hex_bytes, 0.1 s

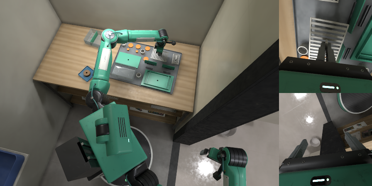R 363 922 25, 0 100 0, -90 0 44, 110. L 149 1134 820, 1 100 0, -28 0 -96, 5. Base. Camera 2014, -1 92 39, 100 1 0

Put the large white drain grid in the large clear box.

8008008008008008000007FB8057F9800800800FFA800800800
